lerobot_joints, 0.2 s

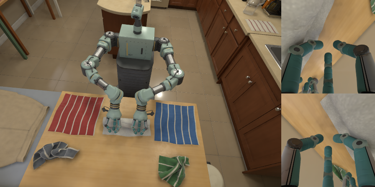R joints 93 16 -93 72 -145 79 102, 744 -76 915, 66 0 -75, -37 87 -33, 23, tips 0 -20 146, 17 10 146, -17 10 147. L joints 94 18 -96 75 -145 78 104, 737 88 915, 67 0 -74, 37 87 34, 24, tips 0 21 147, 17 -10 146, -17 -10 147. Torso joints 259. Base. Camera 1097 61 1848, -58 1 -82, -8 99 7
{"right_j1.pos": 93.0, "right_j2.pos": 16.0, "right_j3.pos": -93.3, "right_j4.pos": 71.6, "right_j5.pos": -145.5, "right_j6.pos": 78.5, "right_j7.pos": 101.5, "right_grip.pos": 16, "right_thumb_x.pos": 0.0, "right_thumb_y.pos": -19.8, "right_thumb_z.pos": 146.4, "right_index_x.pos": 17.2, "right_index_y.pos": 10.3, "right_index_z.pos": 146.5, "right_middle_x.pos": -16.5, "right_middle_y.pos": 9.6, "right_middle_z.pos": 146.7, "left_j1.pos": 94.4, "left_j2.pos": 18.1, "left_j3.pos": -95.9, "left_j4.pos": 74.9, "left_j5.pos": -144.8, "left_j6.pos": 77.7, "left_j7.pos": 104.2, "left_grip.pos": 17, "left_thumb_x.pos": 0.0, "left_thumb_y.pos": 20.6, "left_thumb_z.pos": 147.1, "left_index_x.pos": 17.2, "left_index_y.pos": -10.4, "left_index_z.pos": 146.3, "left_middle_x.pos": -17.1, "left_middle_y.pos": -9.7, "left_middle_z.pos": 146.7, "t1.pos": 258.8, "forward.pos": 0.0, "left.pos": 0.0, "turn_left.pos": 0.0}

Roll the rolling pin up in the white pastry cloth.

{"right_j1.pos": 93.4, "right_j2.pos": 16.0, "right_j3.pos": -93.2, "right_j4.pos": 71.5, "right_j5.pos": -145.5, "right_j6.pos": 78.6, "right_j7.pos": 101.4, "right_grip.pos": 17, "right_thumb_x.pos": 0.0, "right_thumb_y.pos": -19.7, "right_thumb_z.pos": 146.3, "right_index_x.pos": 18.3, "right_index_y.pos": 10.5, "right_index_z.pos": 147.1, "right_middle_x.pos": -16.9, "right_middle_y.pos": 9.8, "right_middle_z.pos": 146.9, "left_j1.pos": 94.9, "left_j2.pos": 17.9, "left_j3.pos": -95.7, "left_j4.pos": 74.5, "left_j5.pos": -144.3, "left_j6.pos": 78.0, "left_j7.pos": 103.6, "left_grip.pos": 17, "left_thumb_x.pos": 0.0, "left_thumb_y.pos": 20.4, "left_thumb_z.pos": 147.1, "left_index_x.pos": 17.5, "left_index_y.pos": -10.5, "left_index_z.pos": 146.4, "left_middle_x.pos": -17.4, "left_middle_y.pos": -9.7, "left_middle_z.pos": 146.9, "t1.pos": 258.7, "forward.pos": -0.1, "left.pos": 0.0, "turn_left.pos": 0.0}
